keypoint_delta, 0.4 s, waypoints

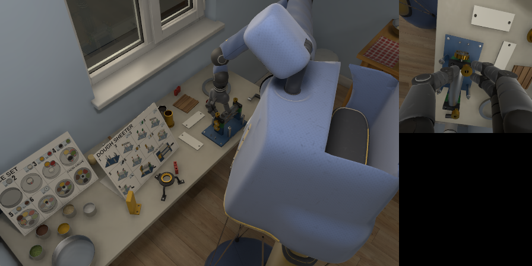R 105 1365 1280, -1 100 0, -84 0 55, 23, tips 0 -25 177, 15 21 178, -15 21 178. Base. Camera 1523, 0 77 64, 100 0 0

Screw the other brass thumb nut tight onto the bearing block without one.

R500500502511500532490500467t500499500i500502500m500503500 B500500500
